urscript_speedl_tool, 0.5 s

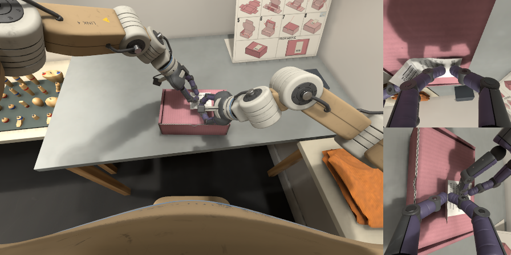R 33 459 334, -46 72 51, 1 -57 82, 0, tips 0 -6 145, 0 7 146. L 17 475 405, 54 84 3, 1 -4 100, 5, tips 0 12 143, 0 -10 144. Base. Head 0 60. Camera 565, 0 87 50, 100 0 0

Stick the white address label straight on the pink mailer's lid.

speedl(in_tool([-0.002, -0.002, 0.000, 0.00, 0.00, 0.00]), a=5) # right
rq_move(225) # right
set_thumb([0.000, -0.022, 0.002]) # right
set_index([0.000, 0.015, 0.001]) # right
speedl(in_tool([-0.012, 0.007, -0.016, -0.03, -0.02, 0.02]), a=5) # left
rq_move(190) # left
set_thumb([0.000, 0.012, 0.004]) # left
set_index([0.000, -0.010, 0.003]) # left
set_base([0.000, 0.000, 0.000])
set_head([0.00, 0.00])
